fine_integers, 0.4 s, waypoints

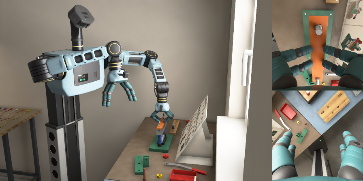R 513 -198 1192, 16 -6 -98, -34 -94 0, 112, tips 19 -66 131, 19 66 131, -19 66 131, -19 -66 131. L 413 297 908, 1 -1 -100, 92 39 0, 19, tips 19 18 107, 19 -17 107, -19 -17 107, -19 18 107. Base. Camera 1342 -1160 1581, -59 77 -26, 80 60 -2
51316,-19820,119189,30501,-5395,2655,11170,1858,-6605,13108,1857,6589,13114,-1857,6591,13113,-1857,-6604,13108,41283,29697,90771,17283,26137,-10,1872,1857,1790,10736,1857,-1702,10727,-1857,-1710,10749,-1857,1778,10730,0,0,0

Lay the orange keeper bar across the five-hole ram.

51283,-19822,119209,30487,-5393,2657,11170,1858,-6583,13117,1857,6567,13123,-1857,6567,13123,-1857,-6567,13123,41157,29696,89887,17250,26092,-124,353,1847,1231,10343,1857,-607,9929,-1857,-617,9957,-1857,643,9989,-1,-8,-3
